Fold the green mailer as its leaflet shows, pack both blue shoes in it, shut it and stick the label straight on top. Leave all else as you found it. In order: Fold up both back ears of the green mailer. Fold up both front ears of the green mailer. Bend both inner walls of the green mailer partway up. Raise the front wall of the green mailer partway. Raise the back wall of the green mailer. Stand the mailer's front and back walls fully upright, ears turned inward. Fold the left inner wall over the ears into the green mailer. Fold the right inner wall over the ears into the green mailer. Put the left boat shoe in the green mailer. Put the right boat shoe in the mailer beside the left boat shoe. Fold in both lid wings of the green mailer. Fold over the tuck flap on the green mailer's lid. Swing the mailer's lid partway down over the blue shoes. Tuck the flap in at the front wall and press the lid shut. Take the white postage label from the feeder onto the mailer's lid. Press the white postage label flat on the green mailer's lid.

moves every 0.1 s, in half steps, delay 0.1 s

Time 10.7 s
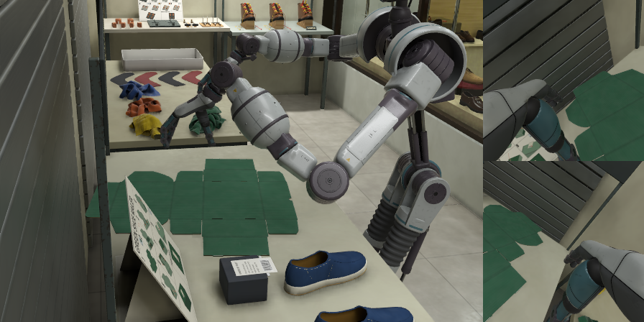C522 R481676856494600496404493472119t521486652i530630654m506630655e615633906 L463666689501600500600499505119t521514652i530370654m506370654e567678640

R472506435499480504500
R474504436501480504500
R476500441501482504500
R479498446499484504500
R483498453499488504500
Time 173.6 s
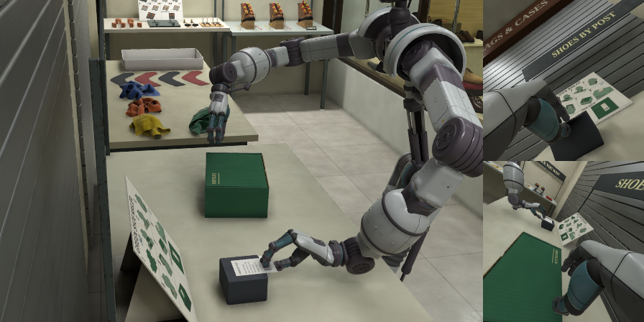C522 R484688762497599485478484404062t521517654i530599654m506599654e563631880 L525718595415550482549587510004t522457653i530432655m506432655e634621570

Lt500497499i500506498m500500499
Lt500494498i500509498m500501498
Lt501491497i500509497m500502498
Lt501493498
L508502502
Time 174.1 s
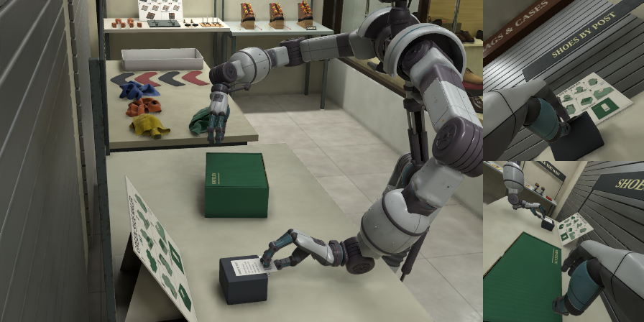C522 R484688762497599485478484404062t521517654i530599654m506599654e563631880 L525718595415550482549587510000t522453652i530434655m506432653e634621570

L522498504
L539490508i499509497
L553476512
L555460511m500502499
L553442510t500494498m500502500
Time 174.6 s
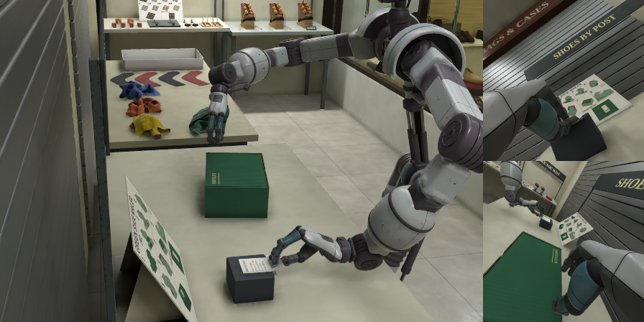C522 R484688762497599485478484404062t521517654i530599654m506599654e563631880 L532715596415550482549587510000t522453652i530437654m506433653e637618570

L536422507
L513404504
L498396512
L495400532500502500500e549444502
L496422561500504500500e535470502
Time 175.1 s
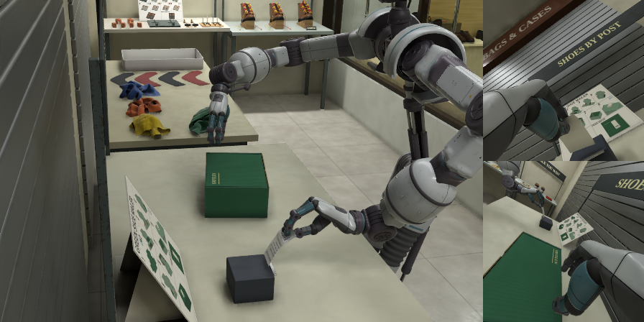C522 R484688762497599485478484404062t521517654i530599654m506599654e563631880 L538692599416550481549586510000t522453652i529437654m506433654e650602568

L494452588501504502500
L494478603501504502500
L494498609500506500500
L492498610i500504499m500503499
L491498612499504502500
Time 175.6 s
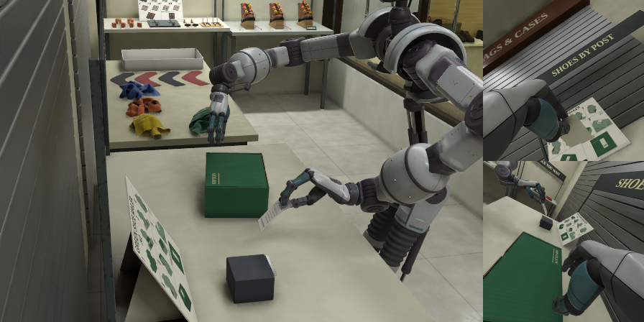C522 R484688762497599485478485404062t521517654i530599654m506599654e563631880 L537684624415550484550586509000t522453652i529437654m506433654e649602568

L493498611500506500500
L496498610500506500500
L496496610
L493498611502504501500e425574519
L492498610502506501500e421574526
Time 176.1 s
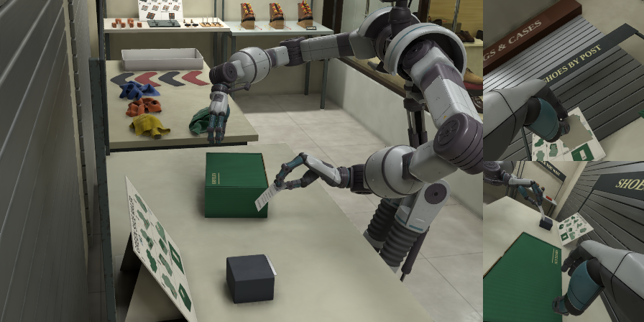C522 R484688762497599485478485404062t521517654i530599654m506599654e563631880 L535683653414550487550587507000t522453652i530437654m506435653e634619570

L492498610500506500500e421578532
L490498610500506500500e421582541
L486498609500506500500e420582549
L488498609e418582557
L493498611500506500500e419580565
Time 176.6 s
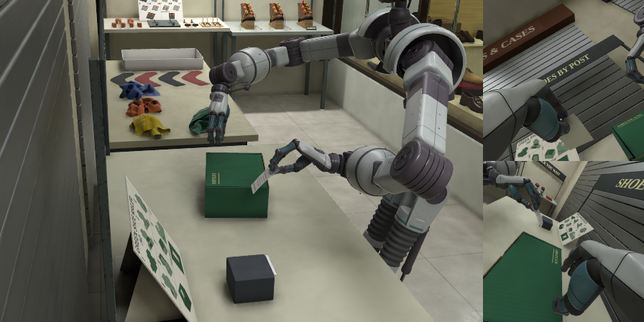C522 R484688762497599485478485404062t521517654i530599654m506599654e562631880 L532682682414550491550587505000t522453652i530437654m506435653e613640579

L500500611e424582571
L502498611500504500500t500493498i500505498m501503498e429582577
L500496611500504500500e431578583
L496496610500506500500e433570588
L490498610e436564593
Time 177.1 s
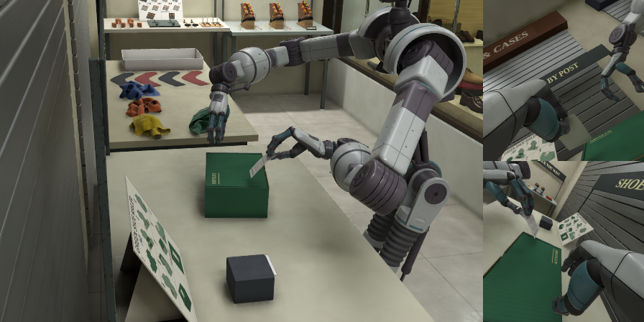C522 R484688762497599485478485404062t521517654i530599654m506599654e563631880 L531682711414550494550587503000t522453652i530437654m506435653e593661599

L482500607502504501500e444560596
L462506597500504500500e471560583
L435514576
L421516553
L422514535
